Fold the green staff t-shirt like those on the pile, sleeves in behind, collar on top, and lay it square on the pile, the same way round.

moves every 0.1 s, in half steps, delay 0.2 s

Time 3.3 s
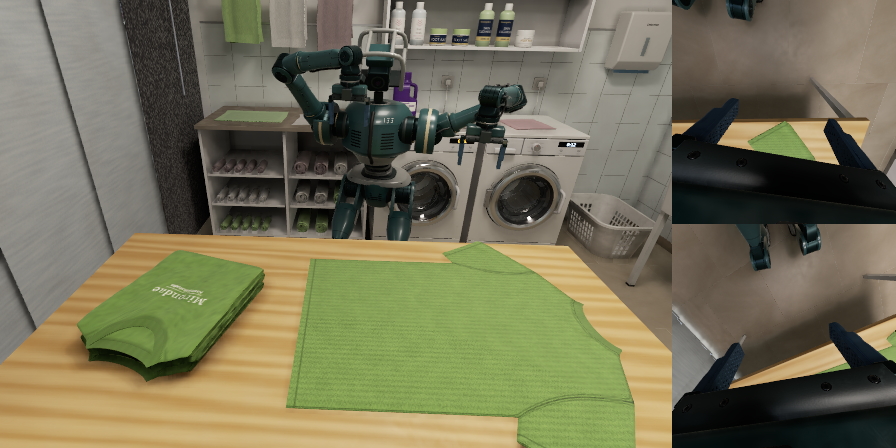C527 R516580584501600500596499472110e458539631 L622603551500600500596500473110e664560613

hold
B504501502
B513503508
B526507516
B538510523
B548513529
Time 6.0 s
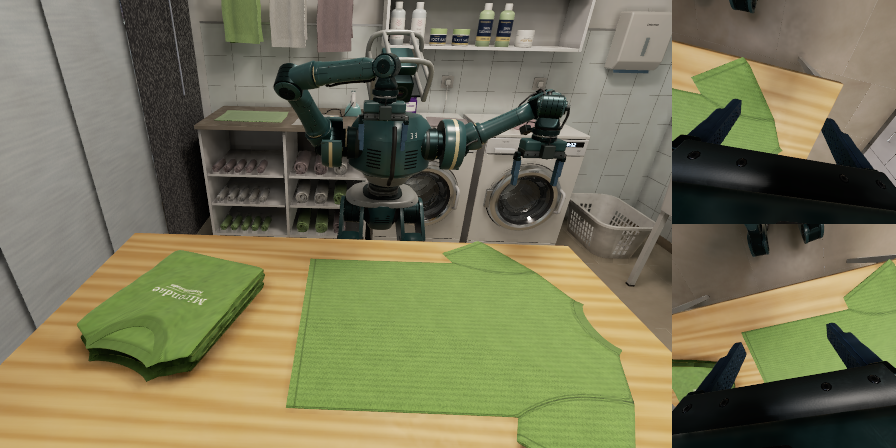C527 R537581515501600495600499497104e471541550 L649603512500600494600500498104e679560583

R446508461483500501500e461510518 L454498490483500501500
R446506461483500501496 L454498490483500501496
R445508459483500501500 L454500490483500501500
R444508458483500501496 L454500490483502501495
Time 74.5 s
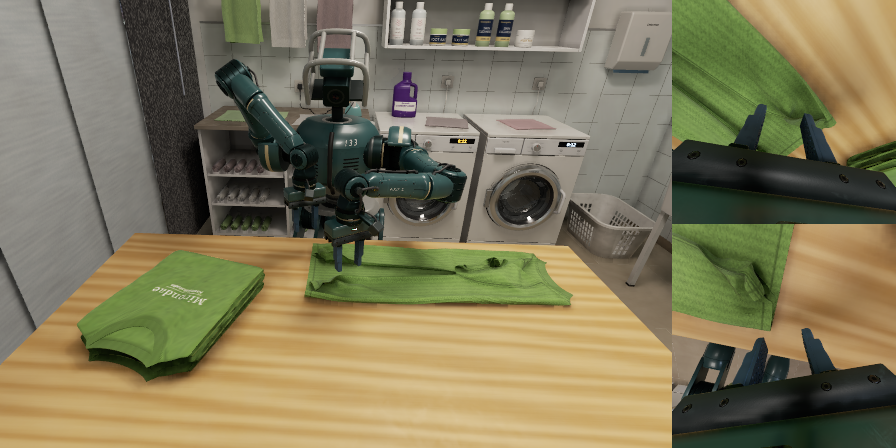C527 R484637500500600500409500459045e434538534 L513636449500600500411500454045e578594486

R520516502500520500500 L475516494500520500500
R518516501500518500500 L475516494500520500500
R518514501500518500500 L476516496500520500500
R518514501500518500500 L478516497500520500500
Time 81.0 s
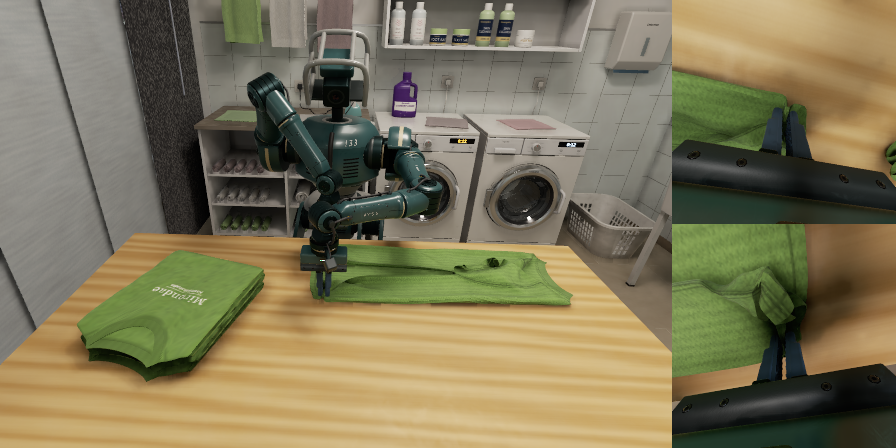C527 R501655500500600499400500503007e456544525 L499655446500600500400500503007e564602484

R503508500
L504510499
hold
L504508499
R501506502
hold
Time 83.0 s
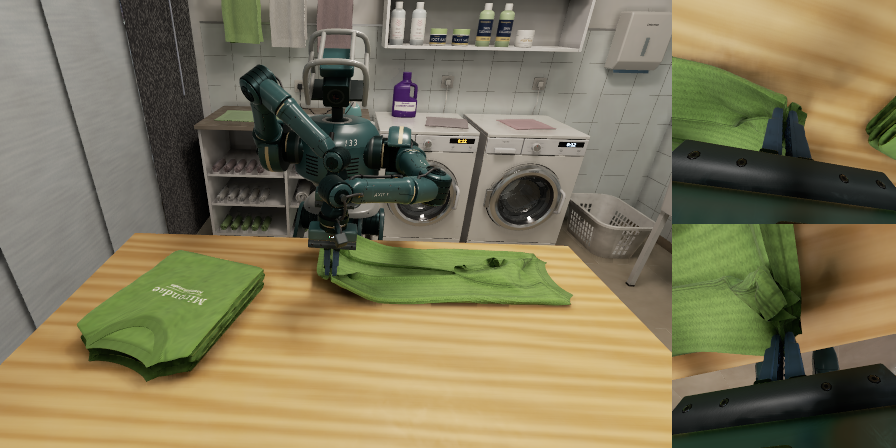C527 R505637500496600501400496503004e451540529 L503637446496600501400496503006e568595484

R517462499501500504500 L516462500501500504500
R517462499501500504500 L516464500501500504500
R517464499499500506500 L517464499501500504500e521478507
R517466499501500507500 L519466498499500506500e518482504
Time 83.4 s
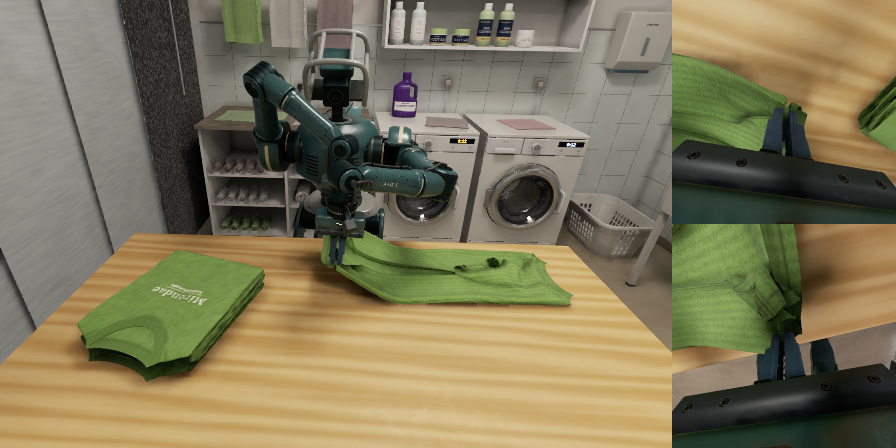C527 R508629500493600501400493503004e453538531 L507629446492600501400492503006e572592485

R520468499501500507500 L520468499499500506500e522490505
R522470498499500506500 L520470499499500506500
R521470501501500504500 L520472499501500504500
R521472501501500504500 L522472498501500504500
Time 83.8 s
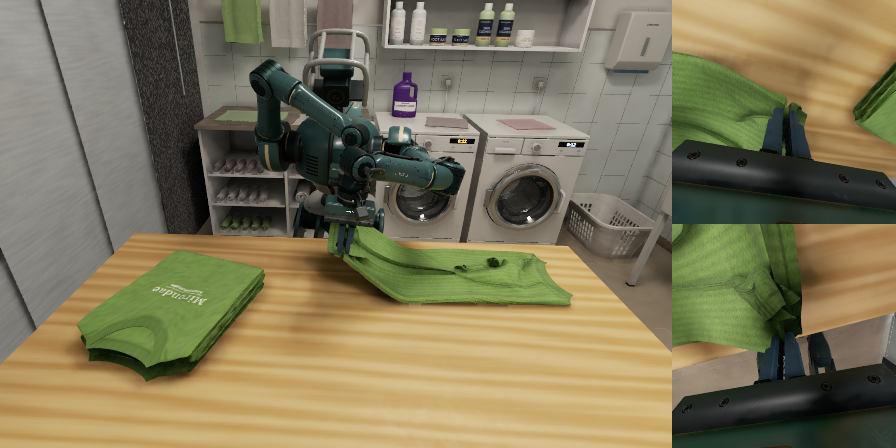C527 R512621500488599501401488503004e457537533 L511621446488599500401488503006e576589486

R523474500499500506500 L523474500499500506500
R524476499499500506500 L523476500499500506500
R523478500501500504500 L522478498501500504500
R520482499501500504500e515512490 L522482498501500504500
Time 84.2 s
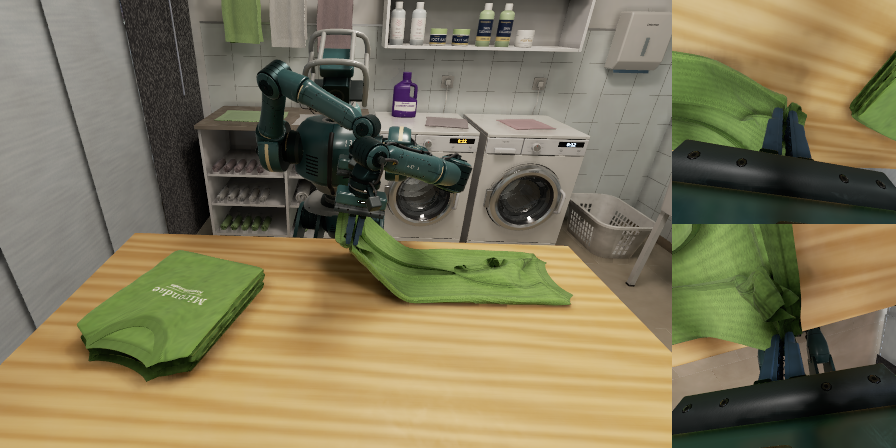C527 R517615500484599500401484503004e462537534 L516615446484599500401484503006e581587487

R520484499501500504500e513514487 L520484499501500504500
R517486499501500504500e515510493 L517484499
R514488499500500503500 L514488499500500503500
R507494499 L507494499
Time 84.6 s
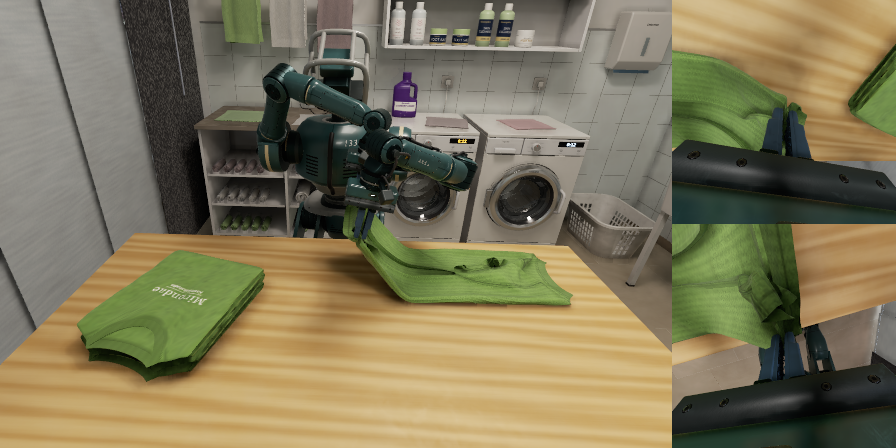C527 R522611500481598501402481502004e467539533 L520611445481598501402481503006e584587488

R503498500 L503498500
hold
hold
hold
hold
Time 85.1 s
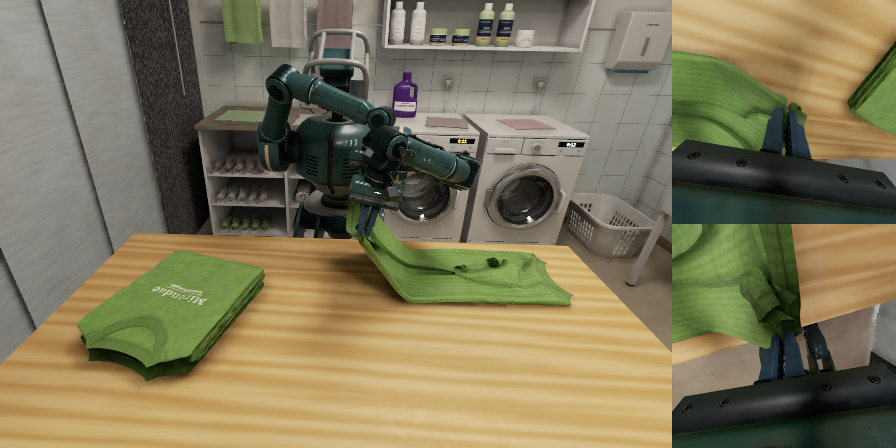C527 R523610500480598501402480503004e469540533 L522610445480598501402480503006e586586489

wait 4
B500501500
B499504500
B499508500
B499512500
B498515500
B497518500
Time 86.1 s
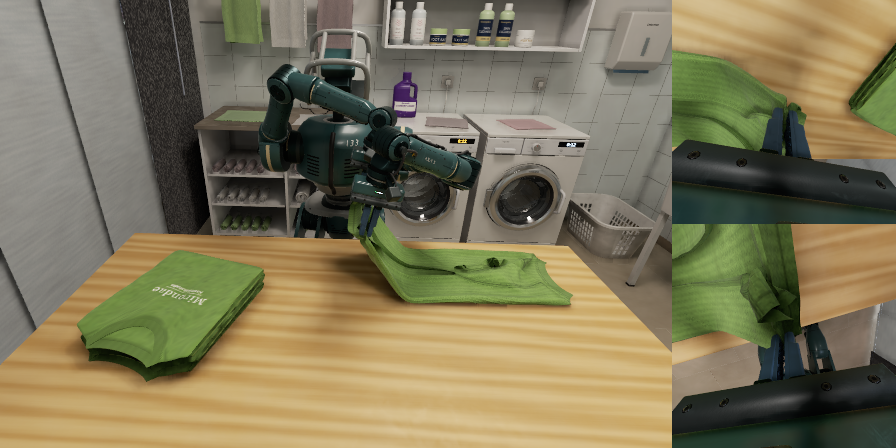C527 R525610500480598501402480503004e470540533 L523610445480598501402480503006e588586489

B497520500
B497523500
B497526500
B497529500
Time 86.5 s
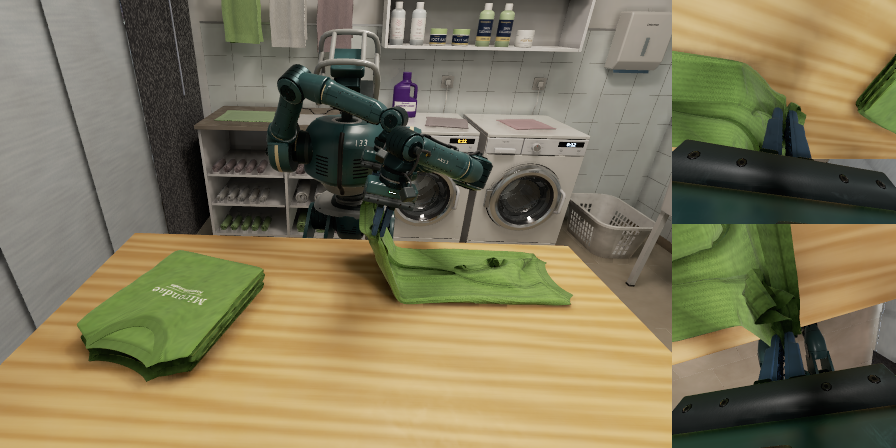C527 R532610500480598501402480503004e478540533 L531610445480598501402480503006e595586488

B496531500
B496533500
B495535500
B495536500
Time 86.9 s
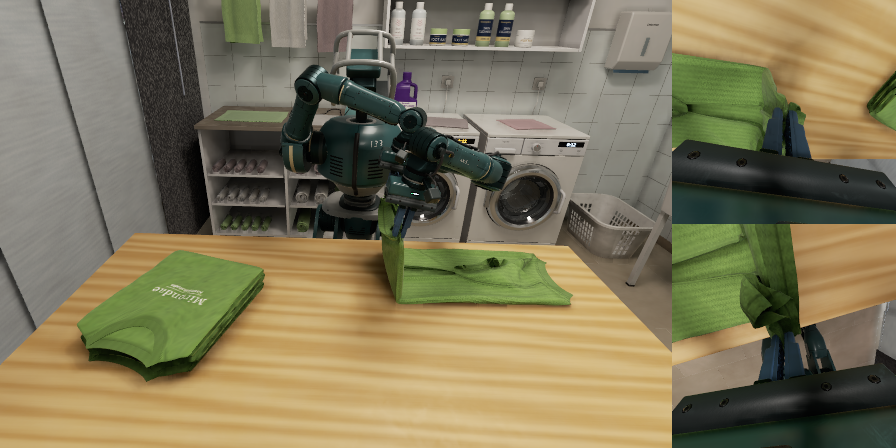C527 R543610499480598501402480502004e490540532 L542610444480598501402480503006e608586488

B495537500
B495538500
B495538500
B495538500
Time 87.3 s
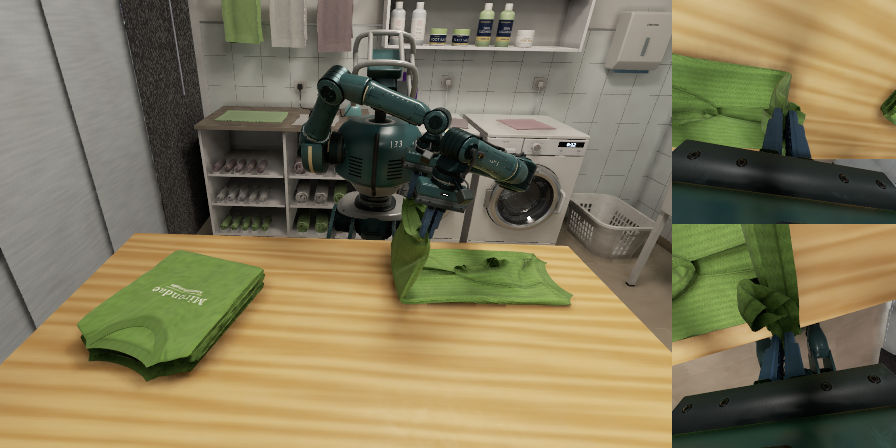C527 R561610498480598501402480502004e506540532 L560610444480598501402480503006e624586487

B495538500
B495538500
B496538500
B496536500
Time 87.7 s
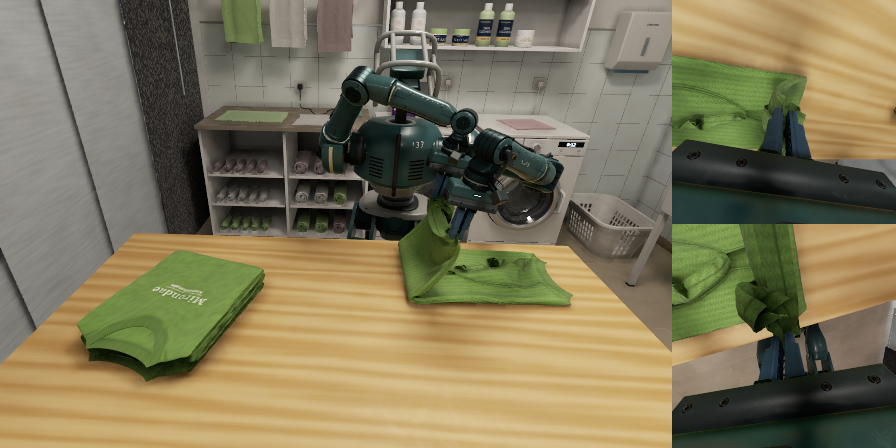C527 R578610498480598501402480502004e523540531 L577610443480598501402480503006e641586487

B496534500
B495533500
B496531500
B496529500
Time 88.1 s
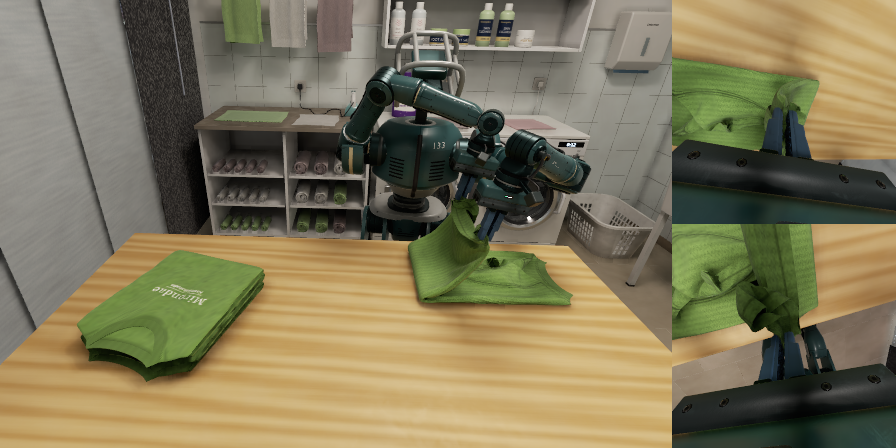C527 R594610497480598501402480502004e540540530 L593610442480598501402480503006e657586486

B497526500
B497524500
B497521500
B497518500
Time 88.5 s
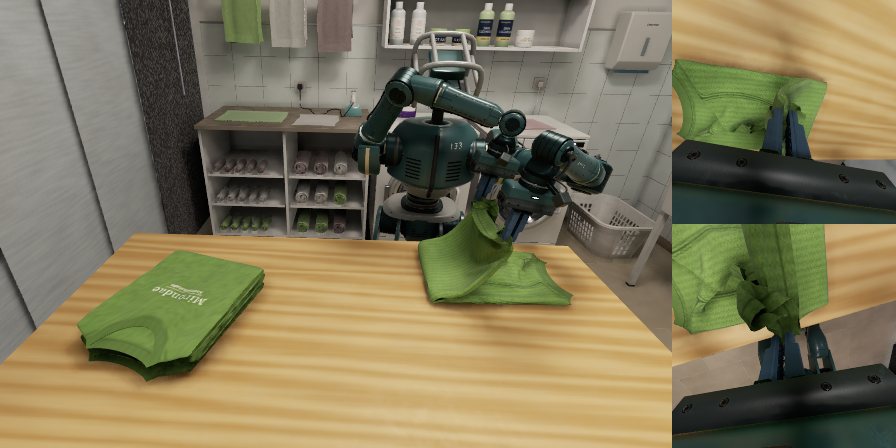C527 R607610496480598501402480503004e553540530 L606610442480598501402480503006e670586485

B498514500
B499511500
B499508500
B500505500
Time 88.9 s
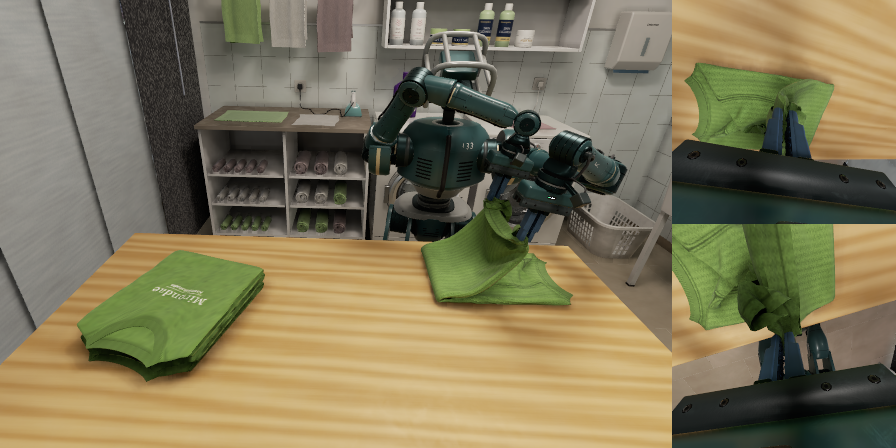C527 R615610496480598501402480502004e561540529 L614610442480598501402480503006e678586485

hold
hold
hold
hold
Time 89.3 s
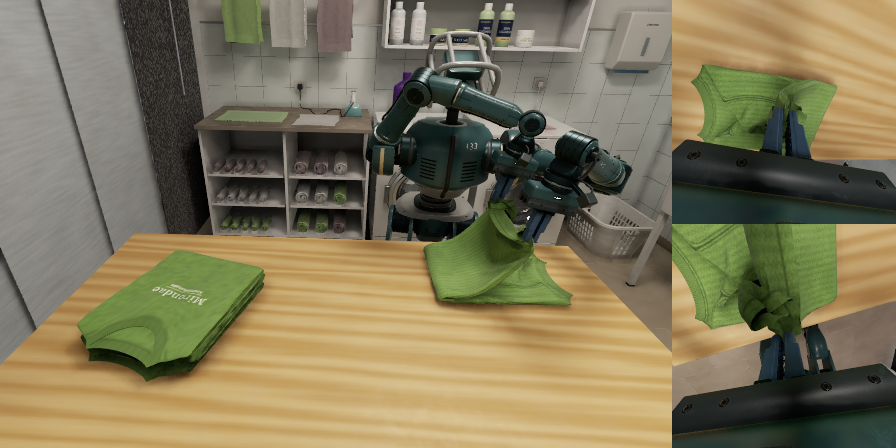C527 R618610496480598501402480502004e563540529 L616610441480598501402480503006e681586485

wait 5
R497500500 L497500500
R496500501 L496500501 B500501500
R493500501 L493500501 B499503501
R492500499 L489500499 B499505501
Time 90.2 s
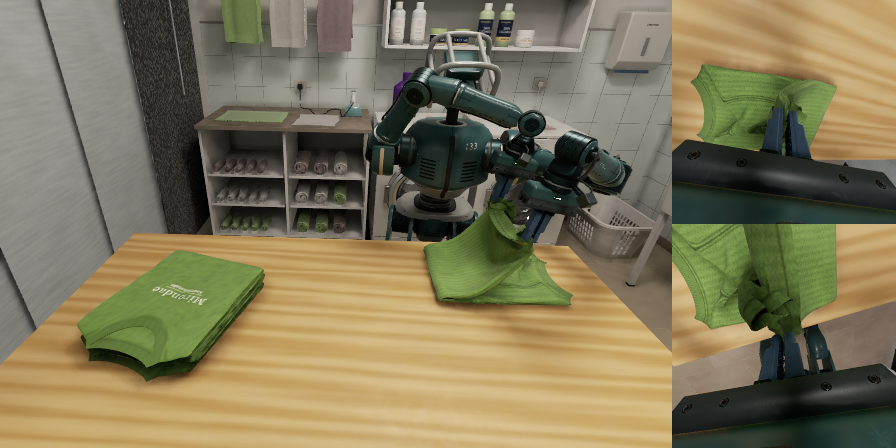C527 R618610496480598501402480502004e563540529 L616610441480598501402480503006e680586485

R489500499 L486500498 B499506501
R483500498 L483500498 B499507502
R480500501500502500500 L480500501500502500500 B498508502
R480498501 L477498500 B498509502
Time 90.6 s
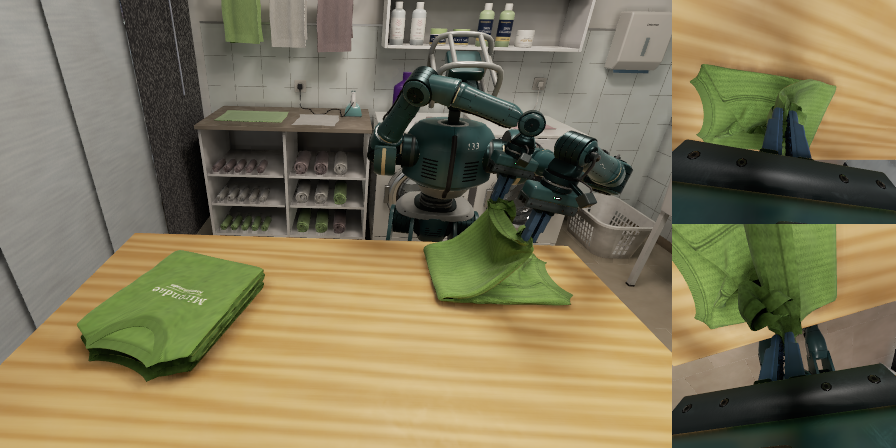C527 R618610496480598501402480502004e563539529 L616610441480598501402480503006e680586484

R477498500 L474500500 B498510502
R473500498 L473500498 B498511503
R472500500 L472500500 B498512503
R470500498500502500500 L469500499500502500500 B498513503
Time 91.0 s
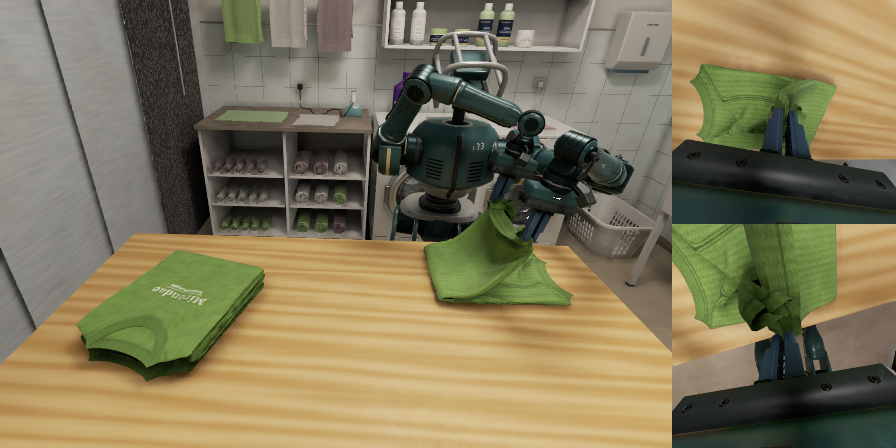C527 R618610496480598501402480503004e563538529 L616610441480598501402480503006e681586484

R469500499 L464500500 B497514503
R466500499 L463500499 B497515503
R464498500501502502500 L463498499 B497515504
R463500499 L463500499498502501500 B497515504
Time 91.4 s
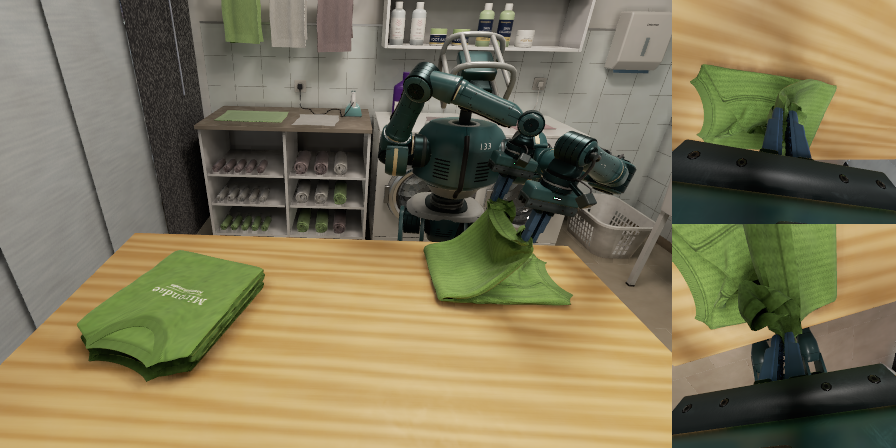C527 R617610496481598501402481502004e564536529 L616610441480598501402480503006e682585483

R463500499 L460500498 B497516504
R464498500498502501500 L459500500500502500500 B497517504
R463500499 L460500498 B497517504
R463500499500502500500 L460500498e462488500 B497516503
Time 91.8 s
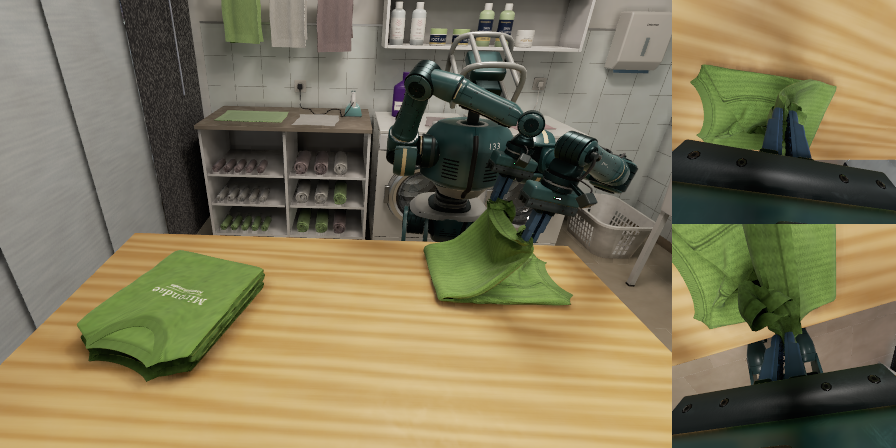C527 R617610496480598501402480502004e565535530 L616610441480598501402480503006e682584484

R463500499 L459500500e467488503 B497516503
R463500499e473494511 L460500501498502501500 B497516504
R464500500500502500500 L463500499 B497516504
R466498499 L463498499500502500500 B497515504
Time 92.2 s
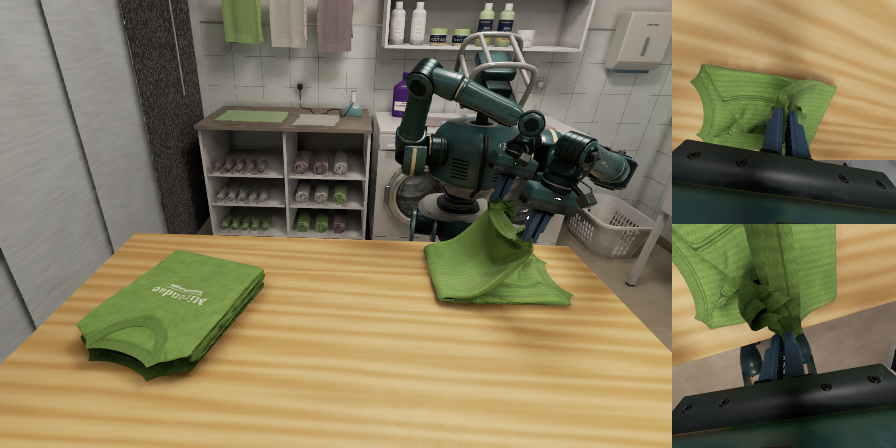C527 R617610496480598501402480502004e566534531 L616610441480598501402480502006e682582485

R466500499 L463498499 B497514503
R466500499 L465500497 B497514503
R469500499501502502500 L468500498 B497514503
R472500500 L469500499500502500500 B498513503
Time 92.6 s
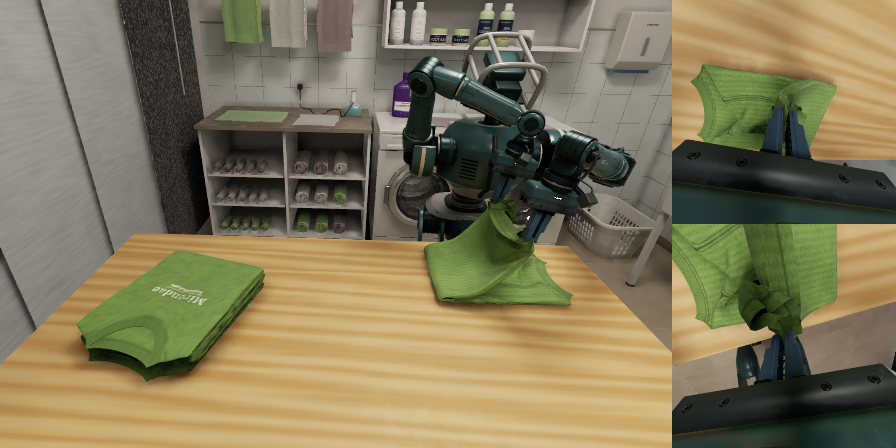C527 R618610496480598501402480502004e567533533 L616610441480598501402480502006e682581486

R474500500 L472500500 B498511503
R476500499 L473500498 B498510503
R477500500500502500500 L476500499 B498510502
R480500501 L480498501 B498509502
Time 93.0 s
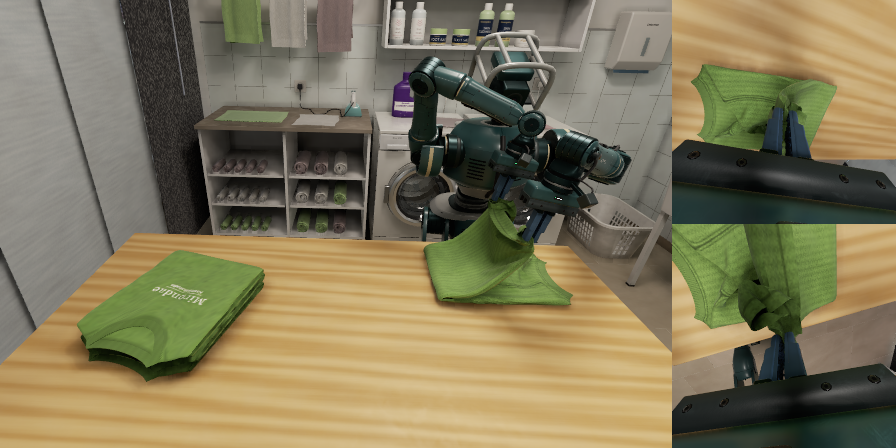C527 R618610496480598501402480502004e568534533 L616610441480598501402480502006e680580489

R483498498 L482500499 B499508502
R486498498 L484500500 B499506502
R489500499 L489500499500502500500 B499505501
R493500501 L492500499 B499503500
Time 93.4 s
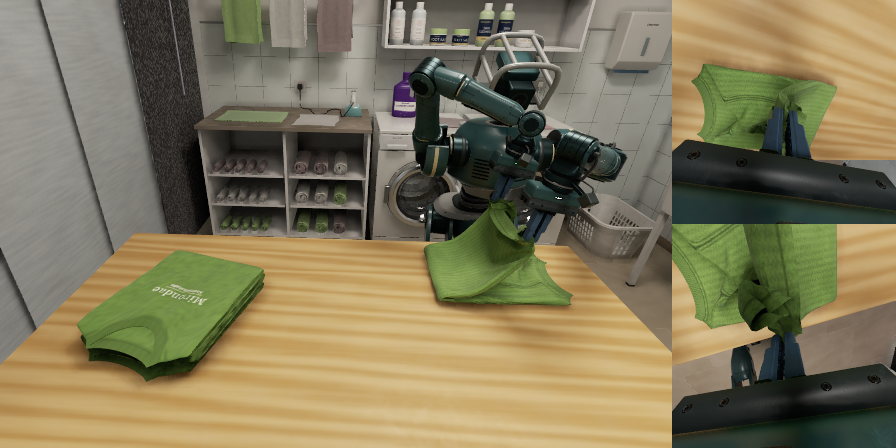C527 R618610496480598501402480502004e568534534 L617610441480598501402480502006e678580491

R496500501 L494500499 B500502500
L496500501
hold
hold
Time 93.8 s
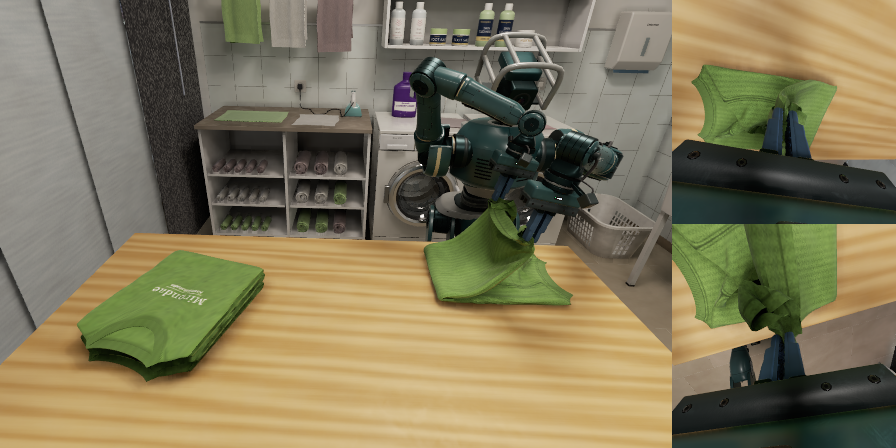C527 R618610496480598501402480502004e569534535 L617610441480598501402480503006e677579492

hold
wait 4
R506504501500500503500 L506504501500500503500
R508510501499500506500 L510510503501500504500
R514512502501500507500 L514512502501500507500
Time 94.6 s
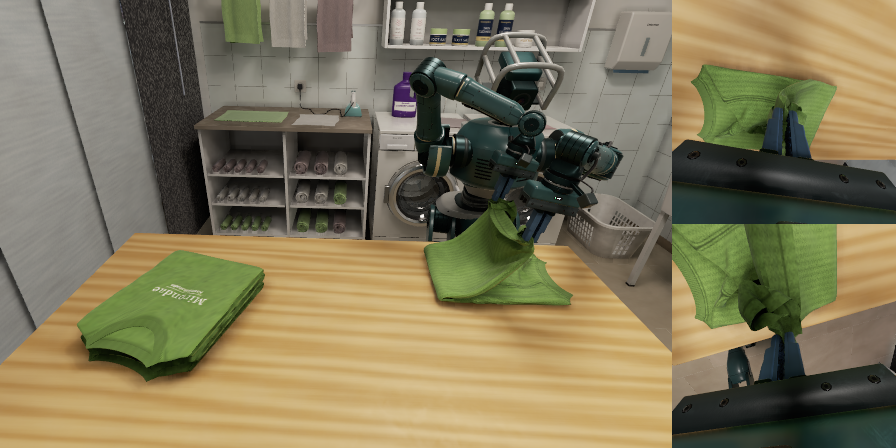C527 R618610496480598501402480502004e569534535 L617610441480598501402480503006e677579492

R514512502501500507500 L512512503501500507500
R515514503501500507500 L515514503501500507500
R515516503501500507500 L515516503499500508500
R517518502499502508500 L517518502500500510500
